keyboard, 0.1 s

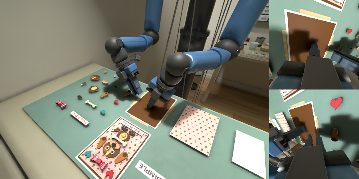R 16 372 491, 46 82 -34, -66 57 49, 16. L 74 397 431, -30 94 16, -76 -34 56, 0. Base. Camera 423, 1 59 81, 100 -1 0

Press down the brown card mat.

R> d1 r2 s1 L> d4 r6
